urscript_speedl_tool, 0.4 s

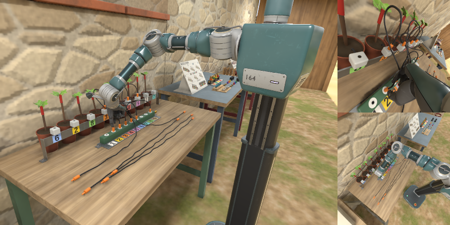R -268 467 988, -5 100 0, 7 0 100, 11, tips 15 29 124, 15 65 125, 6 43 74, -10 41 66, -22 39 60. Base. Camera 558, 2 37 93, 100 -6 0

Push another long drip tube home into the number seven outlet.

speedl(in_tool([-0.096, 0.018, -0.088, -0.04, -0.41, -0.47]), a=5)
rq_move(226)
set_thumb([0.000, 0.000, 0.000])
set_index([0.000, 0.000, 0.000])
set_middle([0.000, 0.000, 0.000])
set_ring([0.000, 0.000, 0.000])
set_little([0.000, 0.000, 0.000])
set_base([0.000, 0.000, 0.000])
